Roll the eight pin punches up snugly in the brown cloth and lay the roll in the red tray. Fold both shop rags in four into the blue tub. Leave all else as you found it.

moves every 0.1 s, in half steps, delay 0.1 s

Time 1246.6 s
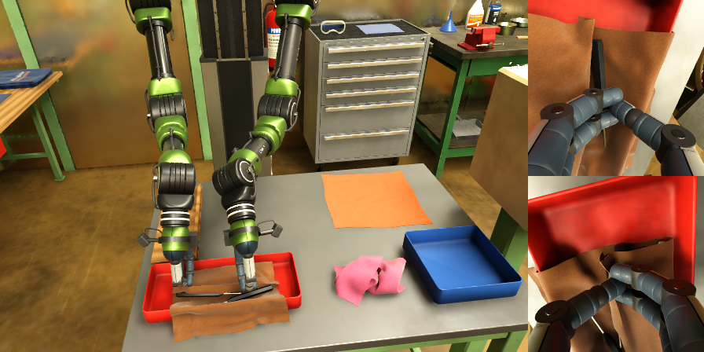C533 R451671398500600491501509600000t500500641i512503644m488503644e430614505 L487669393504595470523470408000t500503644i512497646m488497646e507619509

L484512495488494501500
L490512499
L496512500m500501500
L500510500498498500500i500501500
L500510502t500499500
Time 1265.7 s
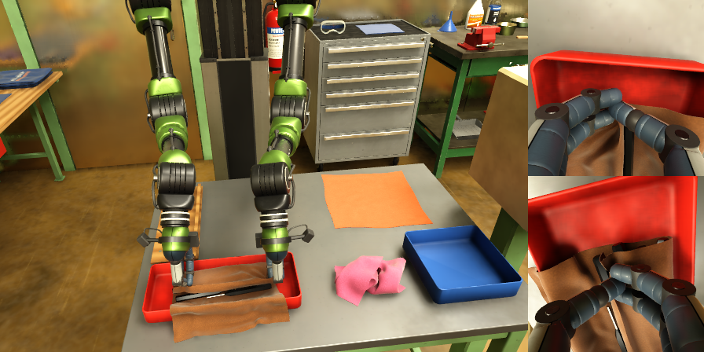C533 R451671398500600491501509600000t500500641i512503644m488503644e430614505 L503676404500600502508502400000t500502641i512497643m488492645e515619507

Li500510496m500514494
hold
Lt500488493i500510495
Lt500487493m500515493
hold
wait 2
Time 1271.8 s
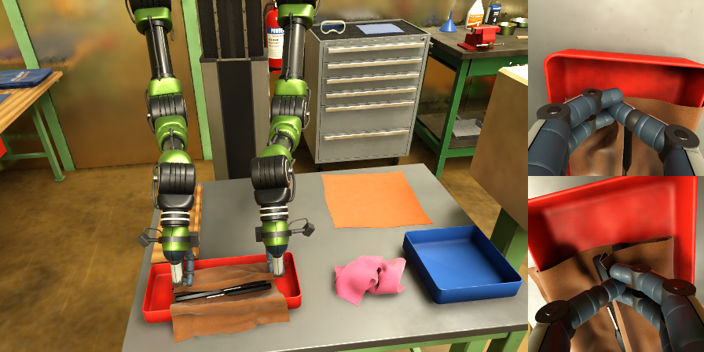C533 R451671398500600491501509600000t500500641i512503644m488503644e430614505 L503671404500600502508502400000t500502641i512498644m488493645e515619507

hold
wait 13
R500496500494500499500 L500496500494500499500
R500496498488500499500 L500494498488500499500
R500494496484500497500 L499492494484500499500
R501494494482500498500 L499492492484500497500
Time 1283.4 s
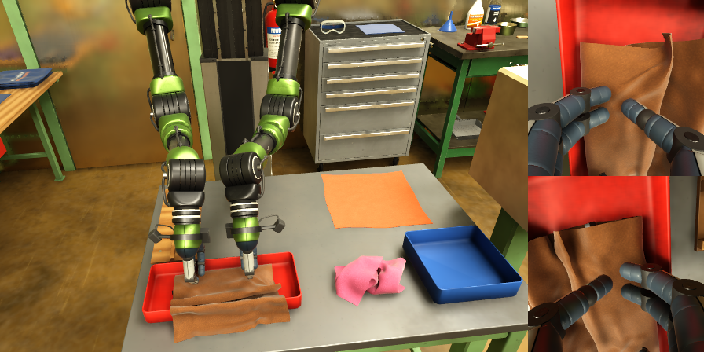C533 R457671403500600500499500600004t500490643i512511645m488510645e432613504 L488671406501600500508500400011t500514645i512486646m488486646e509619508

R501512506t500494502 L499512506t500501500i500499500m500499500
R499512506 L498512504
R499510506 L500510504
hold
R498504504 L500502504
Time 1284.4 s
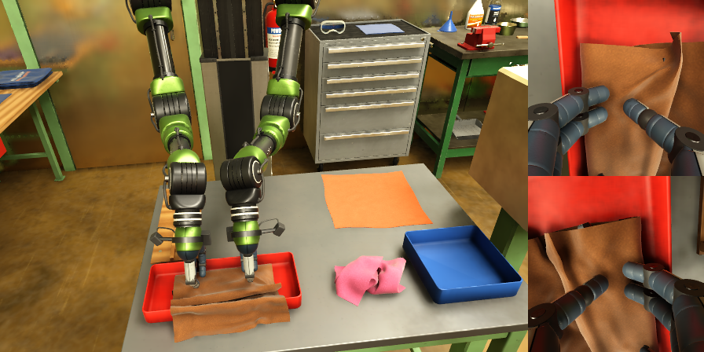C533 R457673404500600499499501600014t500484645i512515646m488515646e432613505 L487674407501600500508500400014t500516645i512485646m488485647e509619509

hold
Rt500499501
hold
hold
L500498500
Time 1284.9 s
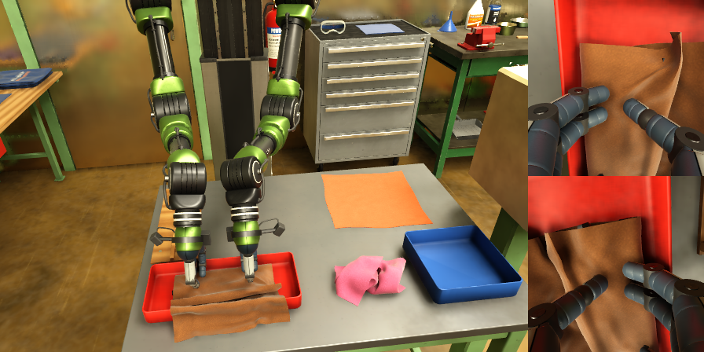C533 R457673404500600499499501600014t500484646i512515646m488515646e432613505 L487674407501600500508500400014t500516645i512485646m488485647e509619509

R500504502
R500504500 L500498496
R500502496 L501498494
R501502494 L501498492
R501502492 L501498490
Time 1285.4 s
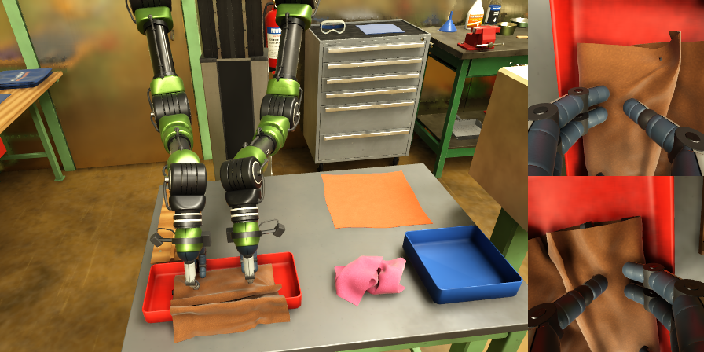C533 R457674403500600500499500600014t500483646i512515646m488515646e432613504 L488674406501600500508500400014t500516645i512485646m488485647e509619508

R501500490 L501498490
R501498488 L501498490
R501498488i500501501 L503498488
R501498488m500499501 L503500488t500501500
R501500490 L501500490
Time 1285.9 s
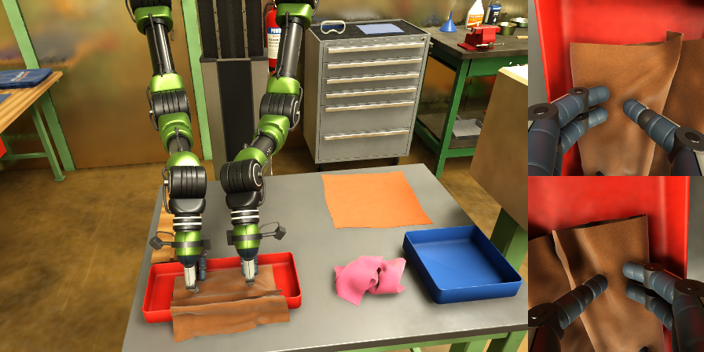C533 R457674401500600500499500600015t500483646i512515647m488516646e433610502 L488674404501600500508500400013t500515645i512485646m488485647e509617506

R501498490t500501500 L501500492
R501500494i500499500 L501500494
R500500496m500498499 L502498496t500501501
Rt500500499m500497499 L500498498
R500500500
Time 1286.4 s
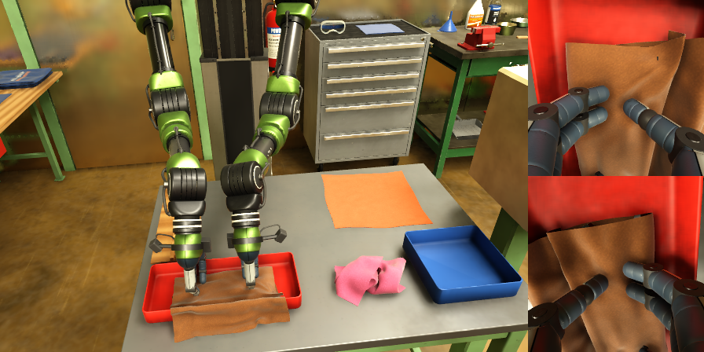C533 R458674399500600500499500600015t500484646i512515647m488517647e433608499 L488674402501600500508500400014t500516645i512485646m488485647e508615504

Lt500501500
Rm500497499
Rm500497499
hold
Rm500497499
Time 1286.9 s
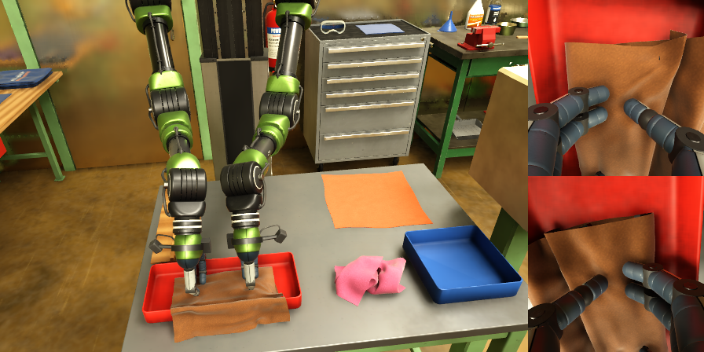C533 R458674399500600500499500600014t500484645i512515647m488516647e434607499 L488674402501600500508499400014t500516645i512485646m488485647e508615504

hold
hold
Rt500500501
hold
hold
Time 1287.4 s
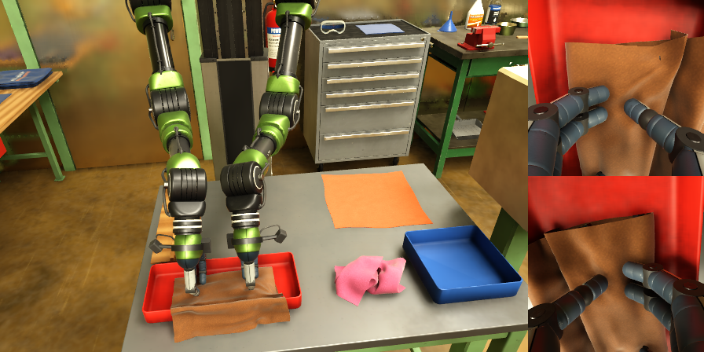C533 R458674399500600500499500600014t500483646i512515647m488515646e434607499 L488674402501600500508499400014t500516645i512485646m488485647e508615504

hold
Rm500498500
hold
hold
Rm500499500
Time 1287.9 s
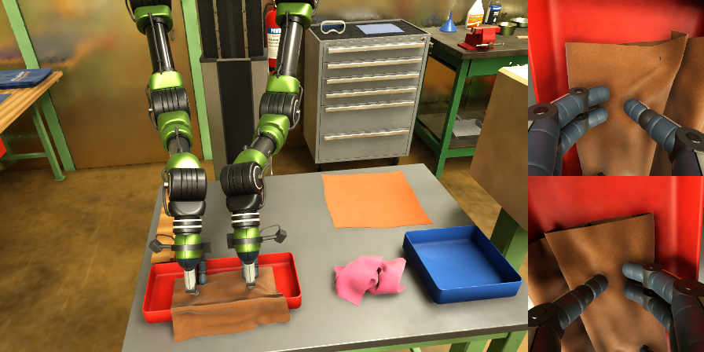C533 R458674398500600500499500600014t500483646i512515647m488514646e434607499 L488674402501600500508499400014t500516645i512485646m488485647e508615504

hold
Rt500501499
hold
hold
hold
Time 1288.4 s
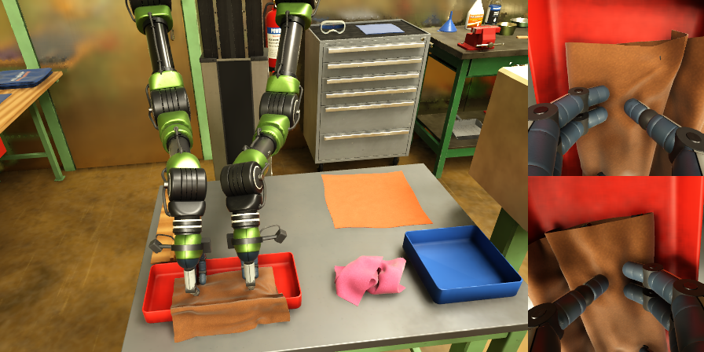C533 R458674399500600500499500600013t500484645i512515647m488514646e434607499 L488674402501600500508499400014t500517645i512485646m488485647e508615504

Rm500501500
Rt500499500m500501500
hold
R500500500 L500498500
R500498498498500500500t500500501 L502498498
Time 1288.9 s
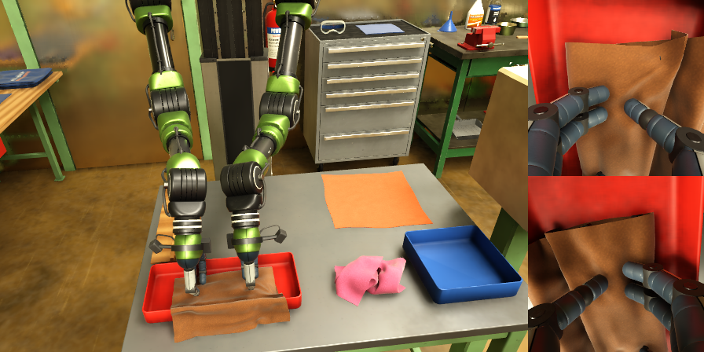C533 R458674398500600500499500600014t500484645i512515647m488515646e434607499 L488674402501600500508500400014t500517645i512485646m488485647e508615504

R500498496 L501498494498500500500
R499498494496500500500m500499500 L501498492
R501498492 L501498492496500500500t500499500
R501500490496500500500 L501498490
R501500490m500498500 L503498490
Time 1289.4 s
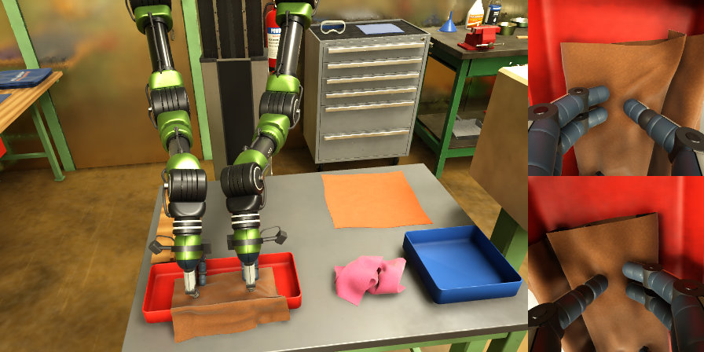C533 R458674397500600498499502600015t500484646i512515647m488516647e434607499 L488674400500600498508498400013t500516645i512485646m488485647e508614503

R501500490 L503498490498500500500t500501500
R501500490496500500500 L501498490498500500500
R501500492492502501500 L501498492492500499500t500502501
R500500496484502499500m500497500 L501498494484500499500
R500498498478500500500 L502498498478500498500
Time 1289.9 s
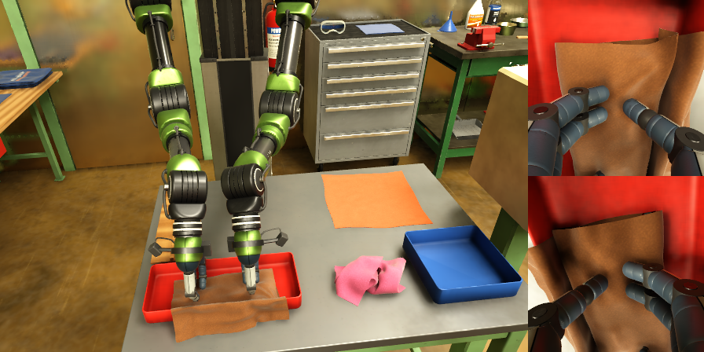C533 R458673395500600496499504600015t500484646i512515647m488516647e434604497 L489673398501600496508496400014t500516645i512485647m488485647e508613502

R500498500476500500500 L500498500476500498500
R500498500474500500500 L500496498476500498500
R502498498474500500500 L500496498476500498500
R500500498474500500500 L500496498474500498500t500500499
R500500498474500500500m500498499 L500498498474500498500
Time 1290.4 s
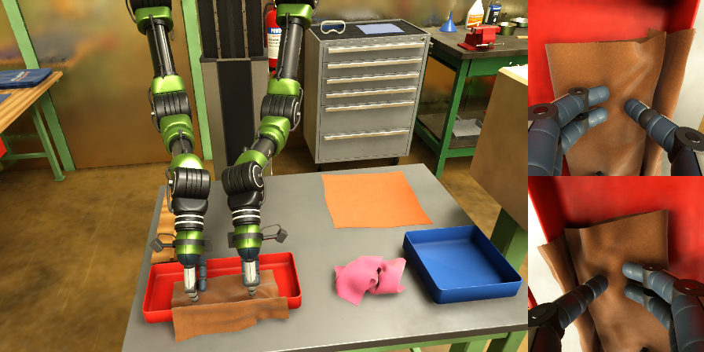C533 R458673394500598480499520598014t500484646i512515647m488514647e433612504 L489673397502598480508480402015t500517646i512485646m488485647e509619508

R500500498474500500500 L500498498476500498500
R500498500476500500500m500501500 L502498498478500498500
R500496498476500500500m500502501 L502498498480500498500
R502496498478500500500m500502501 L502498496480500498500i500499501
R502498496478500500500i500500499 L502498496480500500500
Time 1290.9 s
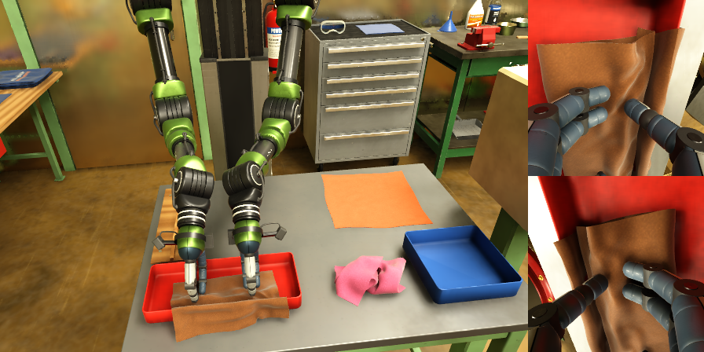C533 R458672392500593464499536593013t500484646i512515647m488513646e432618511 L489672396503593465508464407014t500517645i512486646m488485647e510623515

R502498498478500500500 L502498496480502500500
R500498498476500500500m500501500 L500498496480502500500
R500498502476500500500 L500500498482500498500
R500498502482500500500 L498500502486500497500
Rm500501500 Li500499500
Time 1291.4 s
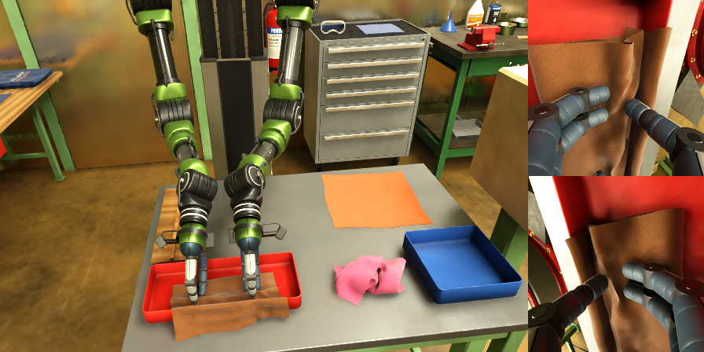C533 R458672391500587450499550587014t500484646i512515646m488514647e431622516 L489672394504588453507453412014t500517645i512485647m488485646e511626519

Ri500501501 L500500502
L500500500498500500500
hold
hold
hold
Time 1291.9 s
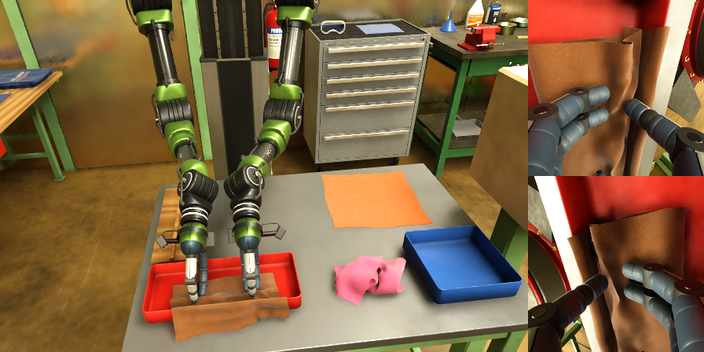C533 R459672391500585448499552585014t500484646i512515646m488515646e431623517 L489672394504587450507450414014t500517645i512485647m488486646e511627520

Ri500501501 Lm500499500
hold
hold
Lm500498501
hold
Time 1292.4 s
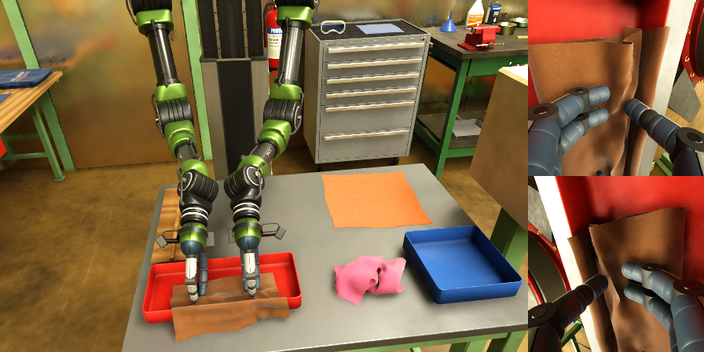C533 R459672391500585448499552585014t500484646i512514647m488515646e431623517 L489672394504587450507450414014t500517645i512485646m488486646e511627520

Ri500502500
Li500498500
Lm500498501
Ri500503501
hold
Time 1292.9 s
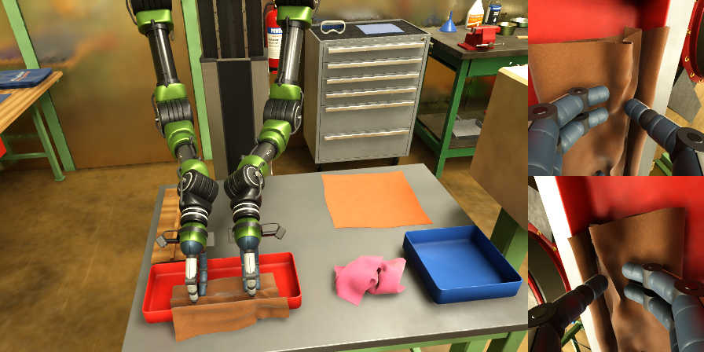C533 R459672391500585448499552585014t500484646i512515646m488515646e431623517 L489672394504587450507450414014t500517645i512485646m488485646e511627520

Li500499501
hold
Lm500498501
hold
Lm500497501
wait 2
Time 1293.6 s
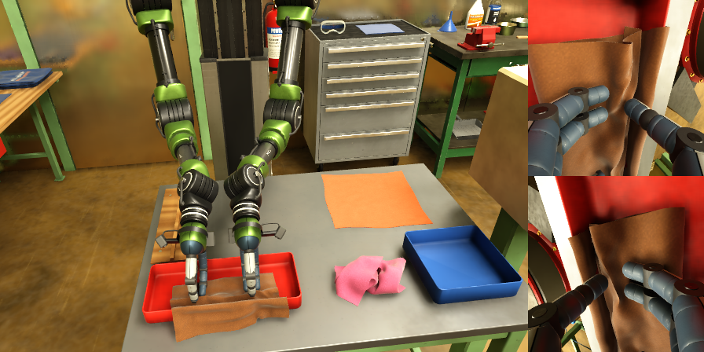C533 R459672391500585448499552585014t500484646i512515646m488515646e431623517 L489672394504587450507450414014t500517645i512485647m488485647e511627520

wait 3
Ri500503501
hold
hold
Li500500501
hold
hold
Li500499500
Ri500504502
hold
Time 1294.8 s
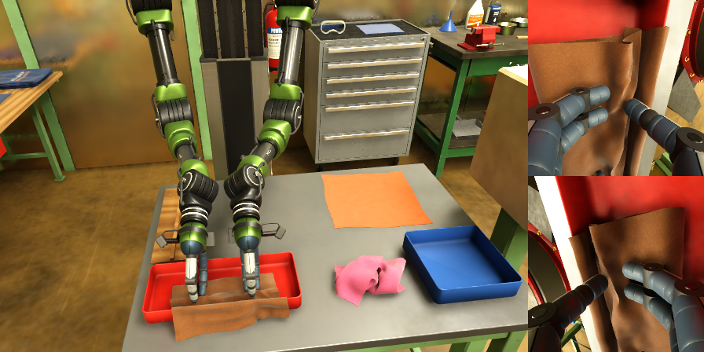C533 R459672391500585448499552585014t500484646i512515646m488515646e431623517 L489672394504587450507450414014t500517645i512486647m488485647e511627520

hold
Li500499500
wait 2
Li500499500m500497501
hold
Ri500504501
hold
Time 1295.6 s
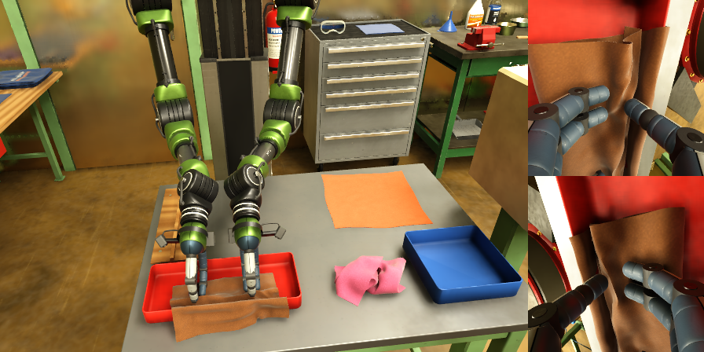C533 R459672391500585448499552585014t500484646i512515647m488515646e431623517 L489672394504587450507450414014t500517645i512485647m488485647e511627520

Li500499500
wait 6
Ri500504500
hold
Lm500496501
Ri500503501
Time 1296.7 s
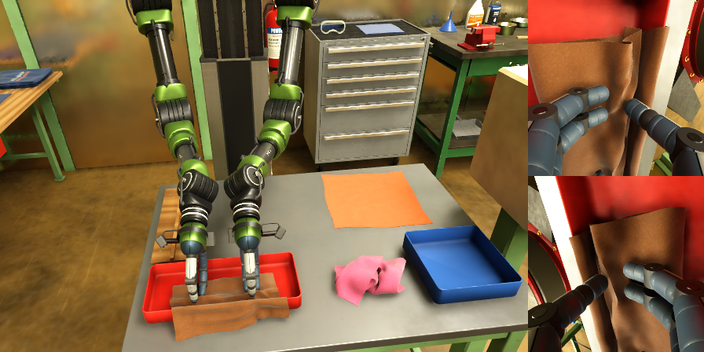C533 R459672391500585448499552585014t500484646i512516646m488515646e431623517 L489672394504587450507450414015t500517645i512485646m488485647e511627520

hold
Li500500501
Li500501500m500497501
Ri500503502
L500500504
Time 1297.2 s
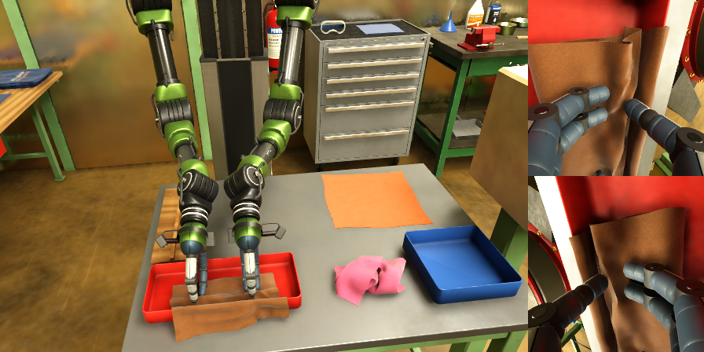C533 R459672391500585448499552585014t500484646i512516646m488515646e431623517 L489672394504587450507450414015t500517645i512485647m488485647e511627520

R500500504i500503502 L500500504502500500500
R499500506502500500500 L501500506
R499500510 L501500508504500500500
R497500512504500500500 L499500512
R497500516i500503501 L499500516504500502500
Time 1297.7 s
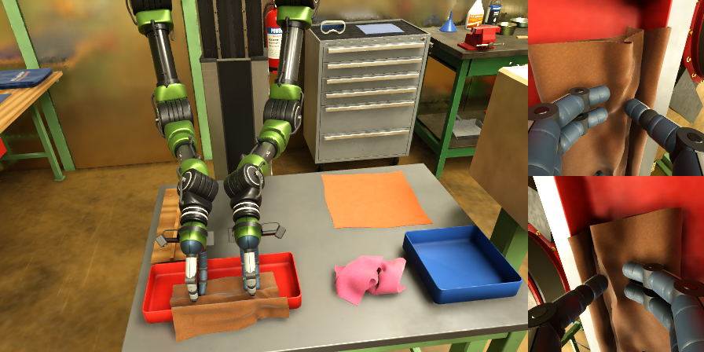C533 R458672392500586448499552586014t500484646i512515647m488515646e431623518 L489672395504587452507451413014t500517645i512485647m488485646e511627520

R498500518504500500500 L498500518
R498500520504500500500 L498500518504500500500i500499500
R498500518504500500500 L498498518
R498500518504500500500 L498498518504500500500
R497500516 L497498516m500501500
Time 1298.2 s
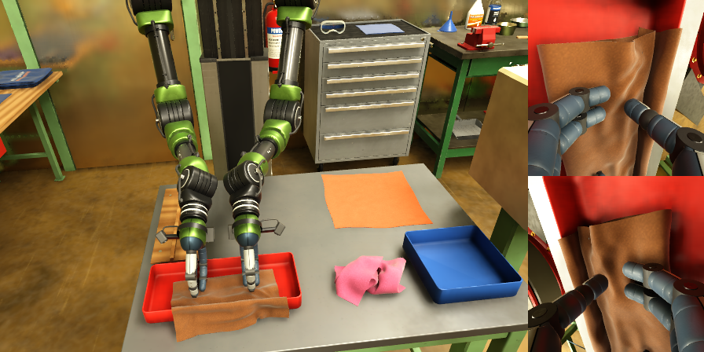C533 R458672395500587451499549587014t500484646i512515647m488515646e430625520 L489672398504589454507454412015t500517645i512486646m488483647e511628522

R499500516504500500500 L497498516504500502500
R499500514 L499498514m500502499
R499500510504500500500i500501500 L499498510504500500500
R499496508504500500500 L501496506504500500500
R498492504508500499500 L500492504506500499500
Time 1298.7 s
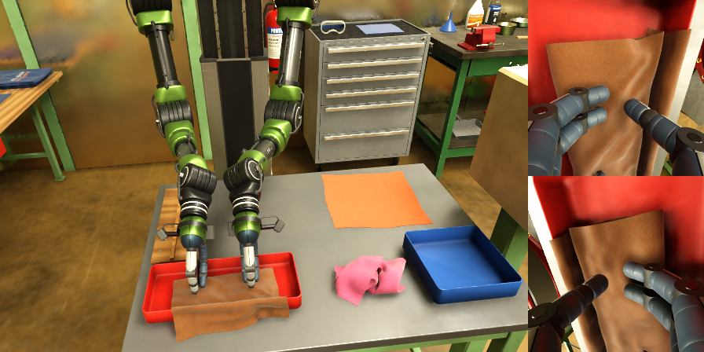C533 R458672398501588453499547588014t500484646i512516647m488515646e429626522 L488672401504590456507456411015t500517645i512485646m488484647e512629524

R498484500510500501500 L500484502506500501500
R500478498512500501500i500501500 L500478500508500501500
R502476500512500501500i500499499 L500476500508500501500
R502478500512500501500 L500478500508500499500
R500482500510500499500i500499500 L500482502506500499500
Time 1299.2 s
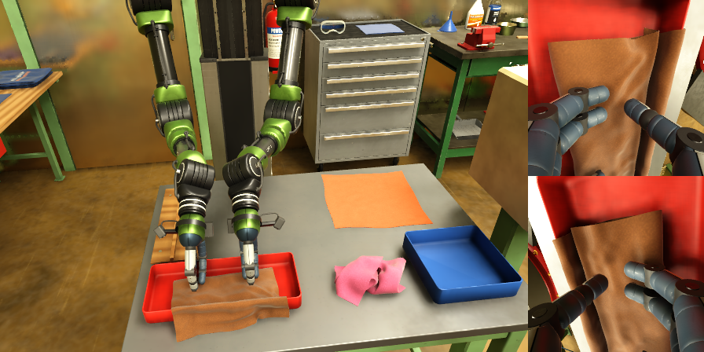C533 R458669398500591459499541591015t500484646i512516647m488515646e430624519 L488669401503592460507460409015t500517645i512485646m488485646e511628522

R500488502
hold
R500496502
hold
hold
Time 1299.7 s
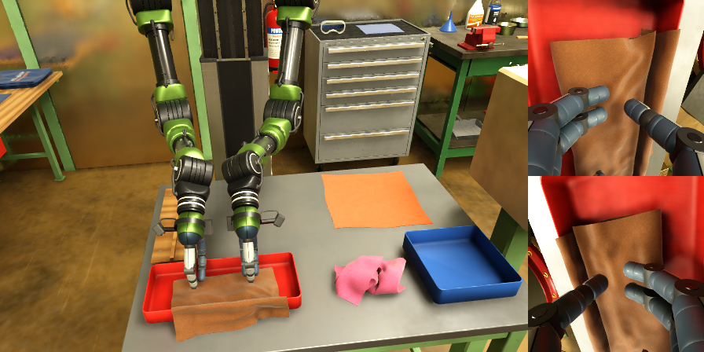C533 R458668398501593463499538593014t500484646i512516647m488515646e430623518 L488668401503593462507462408015t500517645i512485646m488485646e511627521

hold
R500498500502500500500 L500498498502500500500
R500496496 L502498496
R499496490504500502500 L503496490504500502500
R501494484 L505494486504500502500
R502492480504498500500 L506492479504500502500
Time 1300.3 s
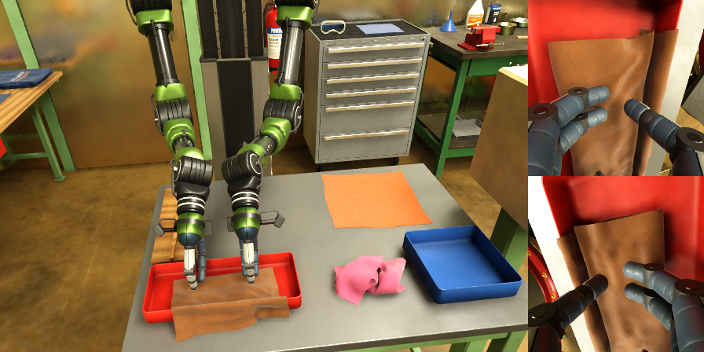C533 R458668397500593464499536593014t500484646i512516647m488515646e431622516 L489668400503593463507463407015t500517645i512485646m488485646e511626520

R502492476504498500500t500499499i500501500m500501500 L508492475504500500500i500499500m500499500
R504490472 L508490471504500500500
R503492468504500500500 L507490469504500500500
R503490466504500500500 L509488467
R503490466m500501500 L509490467504500500500t500501500i500499500
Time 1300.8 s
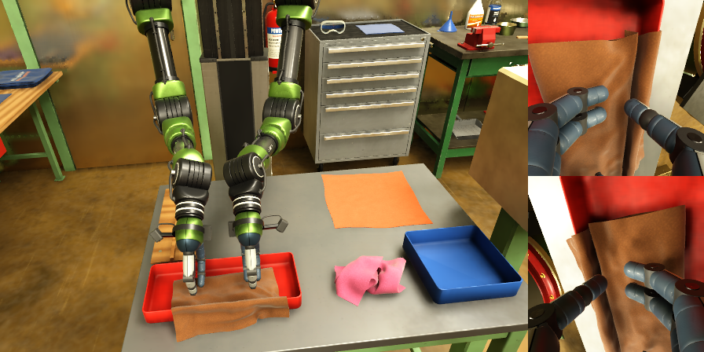C533 R458667392500594466498534594016t500483645i512516647m488516646e432618510 L490666395503594466507466406015t500517645i512484646m488484646e510623514

R501490468504498500500 L509490469
R502490472 L508490471504500502500
R502490474504500500500 L508492473
R502490480504500500500t500499500i500501500 L506492477504500502500t500501500m500499500
R503492484 L507494483504500500500
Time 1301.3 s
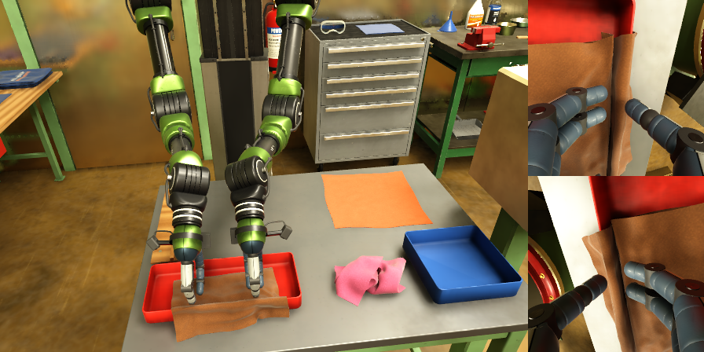C533 R459665385501595469498531595017t500483645i512516647m488517647e433611502 L492665388502595469507469405017t500517645i512483646m488484646e510618507

R501494488504498500500 L503494488504500500500
R499500494 L501500494504500500500
R500502498504500500500 L500504498506500499500
R500510502506500501500 L500510500506500501500
R500516502506500501500 L500516500508500501500
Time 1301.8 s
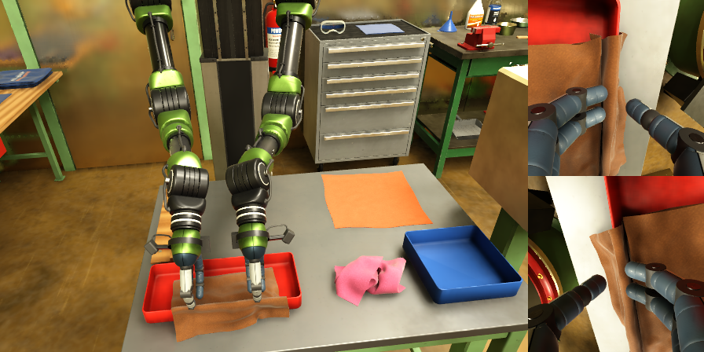C533 R459665382501596471498529596018t500482645i512517647m488517647e434606498 L492665385502596472507472404018t500518645i512483646m488483647e510614503

R500520502506500501500 L500522500
R500524502506500499500 L500524500508500499500
R498526502506500499500 L500526502508500499500
R498522502506500499500 L500524502508500499500
R498518504506500499500 L500518502506500501500
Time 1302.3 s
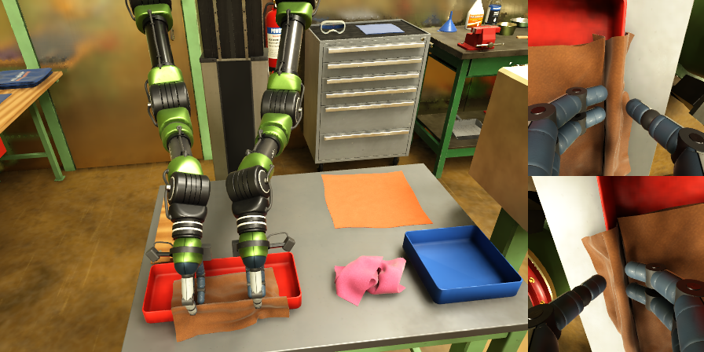C533 R460669382501597476498524597018t500482645i512517647m488517647e435601494 L492669385502597477507477403018t500518645i512483646m488483647e509611500

R498510504506500499500 L500512502506500501500
hold
R498500504
hold
hold
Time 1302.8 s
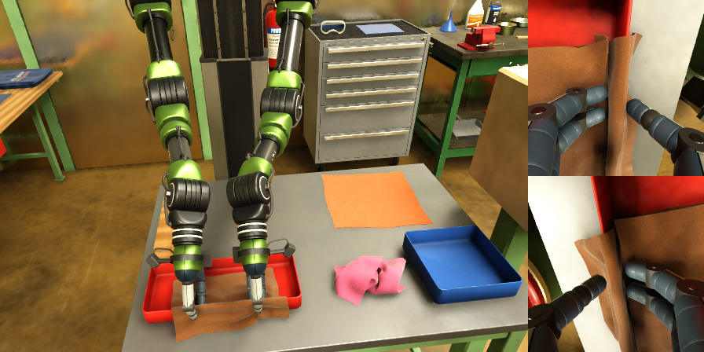C533 R459672382501598479498521598018t500482645i512517647m488517647e436596491 L492672385502598481508481402018t500518645i512483646m488483647e509609497

hold
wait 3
R499496506
hold
hold
R499496506
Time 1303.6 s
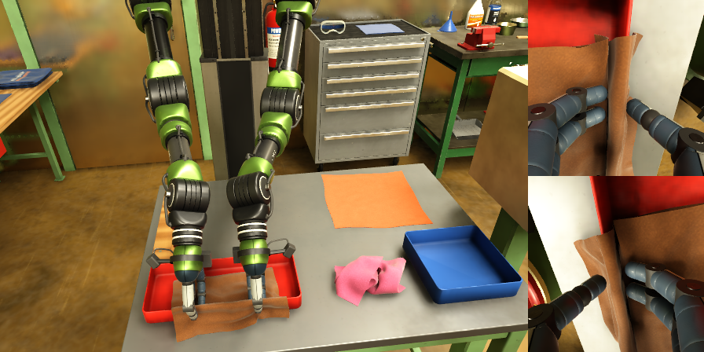C533 R459672382501598479498521598018t500482645i512517647m488517647e436596491 L492672385502598481508481402018t500518645i512483646m488483647e509609497

hold
hold
hold
R499496508t500504500i500495500m500495500 L501498506t500496500i500505500m500505500
hold
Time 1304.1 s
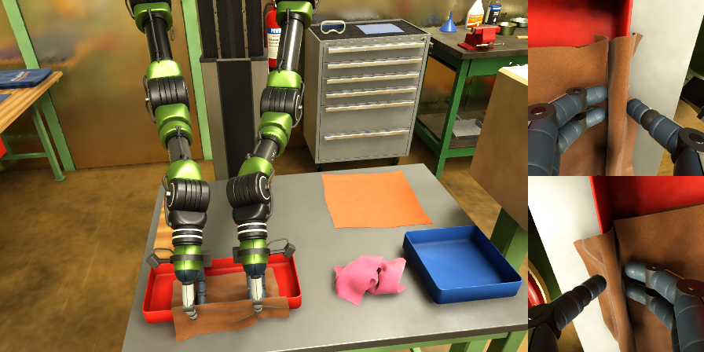C533 R459672382501598479498521598018t500482645i512517647m488517647e436596491 L492672385502598481508481402018t500518645i512483646m488483647e509609497

Rt500504500i500494500m500495500 L499498506t500496500i500505500m500505500
R499498508t500504500i500494500m500495500 Lt500496500i500505500m500505500
Rt500504500i500494500m500495500 L498498504t500496500i500505500m500505500
Rt500504500i500494500m500495500 Lt500495500i500505500m500505500
Rt500505500i500494500m500495500 Lt500495500i500505500m500505500
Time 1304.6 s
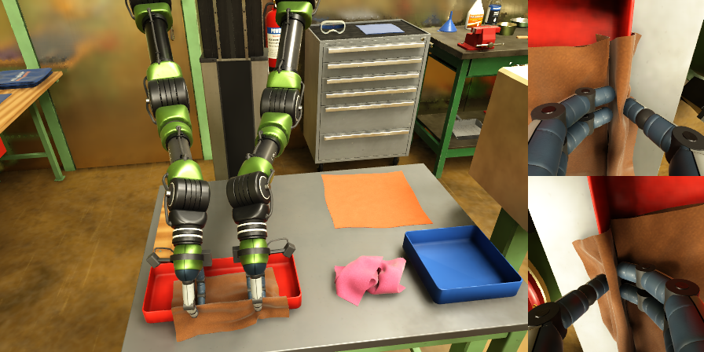C533 R459672382501598479498521598005t500487646i512508647m488509647e436598492 L492672385502598481508481402005t500513646i512491647m488491647e509609498

R499496506t500504500i500494500m500494500 Lt500494500i500505500m500505500
Rt500501499i500493499m500493499 L501498506t500499499i500506500m500506500
R498496504m500492499 L500496504i500507499m500507499
R498492504t500507498i500495498m500496498 L500494504t500492497i500504498m500504498
R498488502t500508498 L500490502m500502498
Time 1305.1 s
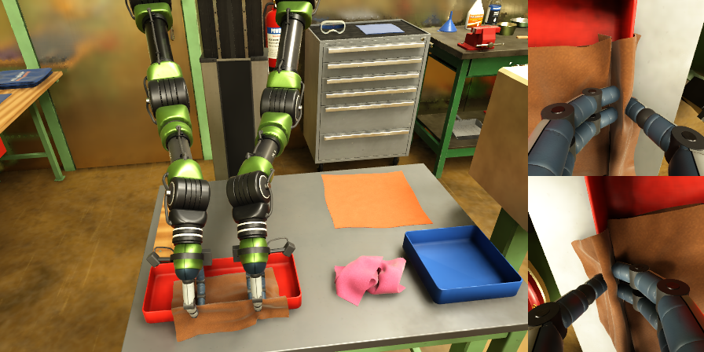C533 R459672383501598480498520598003t500485647i512504648m488506648e435598492 L492672386502598481508481402003t500515647i512495648m488495648e509610498

R498484502 L500486500
R498480504m500496498 L500482502
R498478504 L500478504
R499478506 L501478506
R498480504 L500480504
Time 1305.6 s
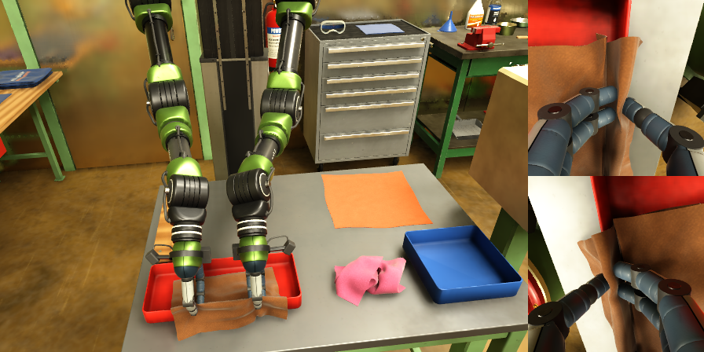C533 R459670382501598480498521598003t500487647i512506649m488508648e435600493 L492670385502598481508481402002t500513647i512493648m488493647e509610498

R498482504 L500482504
R498484504 L500486502
R498486502t500503499 L500486502
R500488502 L500488502
R500490504
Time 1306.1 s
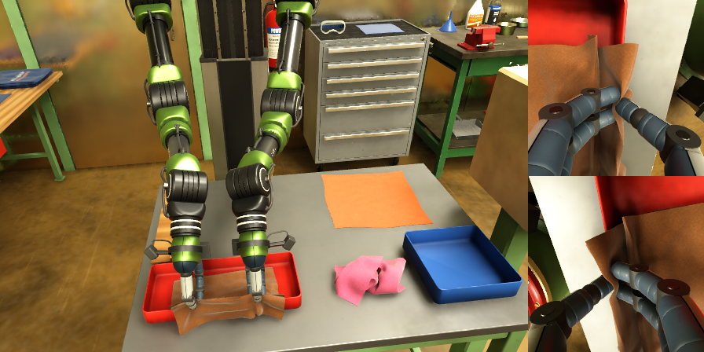C533 R459667382501598479498521598000t500491646i512504648m488506647e435601494 L492667386502598481508481402000t500508645i512495647m488495647e509610498

L500492504
hold
R498494504
hold
hold
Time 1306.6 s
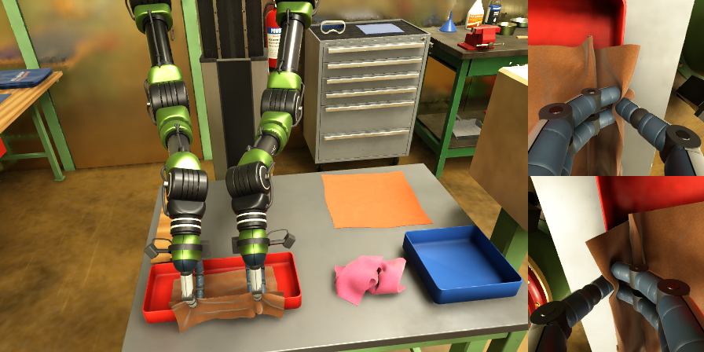C533 R459666383501598479498521598000t500491645i512504648m488506647e435601494 L492666386502598481508481402000t500508645i512495647m488495647e509610499

hold
hold
hold
hold
hold
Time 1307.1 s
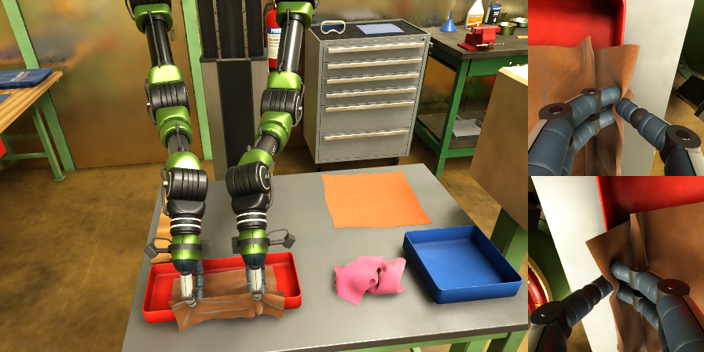C533 R459666383501598479498521598000t500491645i512504648m488506647e435601494 L492666386502598481508481402000t500508645i512495647m488495647e509610499

hold
hold
hold
hold
Rt500507497i500492496m500493497 Lt500493497i500506497m500506497
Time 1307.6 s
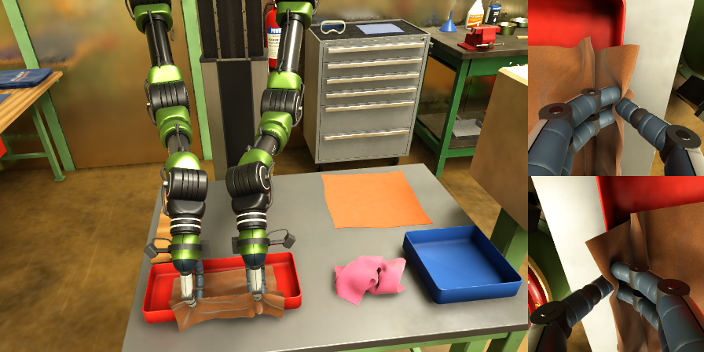C533 R459666383501598479498521598000t500491645i512504648m488506647e435601494 L492666386502598481508481402000t500508645i512495647m488495647e509610499

Rt500515493i500486493m500487494 Lt500486493i500512494m500512494
Rt500522488i500480489m500481490 Lt500479488i500518491m500518491
Rt500522488 Lt500478488i500518491m500518491
Rt500521488
L500496504
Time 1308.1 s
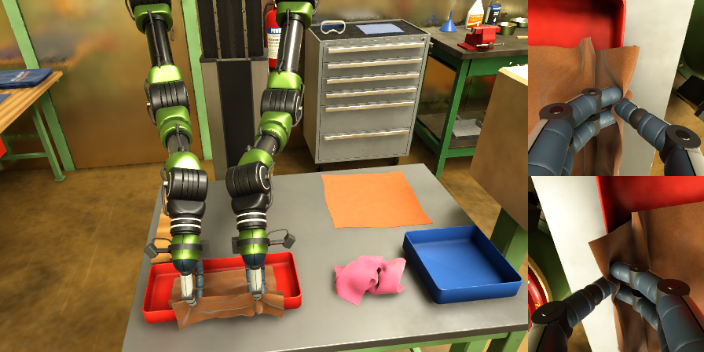C533 R459666383501598479498521598000t500493645i512504647m488505647e435601494 L492666386502598481508481402000t500507645i512496646m488496646e509610499

hold
hold
hold
hold
hold
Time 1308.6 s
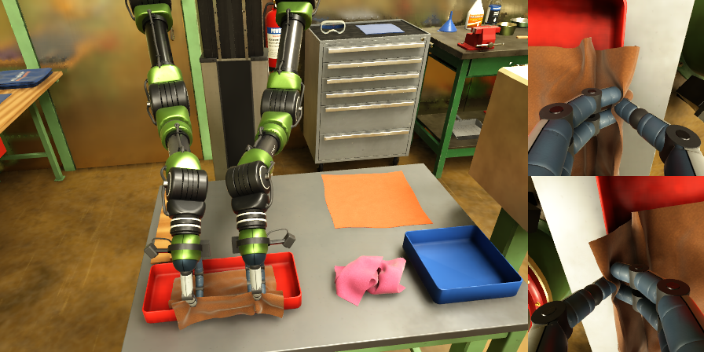C533 R459666383501598479498521598000t500493644i512504647m488505647e435601494 L492666386502598481508481402000t500507645i512496646m488496646e509611499

hold
hold
hold
hold
hold
